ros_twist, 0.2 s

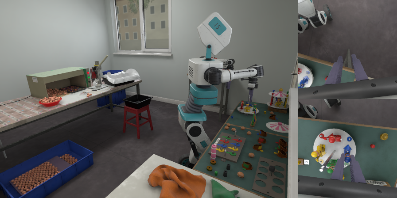R 492 69 857, 0 0 -100, 62 78 0, 17. L 400 338 912, -1 0 -100, 17 98 0, 29. Base. Camera -402 -1484 1448, -1 95 -33, 100 0 -4

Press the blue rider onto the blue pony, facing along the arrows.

right_twist: {linear: {x: 0.001, y: 0.001, z: -0.002}, angular: {x: 0.00, y: 0.00, z: 0.00}}
right_gripper: {position: 0.000}
left_twist: {linear: {x: 0.000, y: 0.000, z: 0.000}, angular: {x: 0.00, y: 0.00, z: 0.00}}
left_gripper: {position: 0.029}
cmd_vel: {linear: {x: 0.000, y: 0.000}, angular: {z: 0.00}}
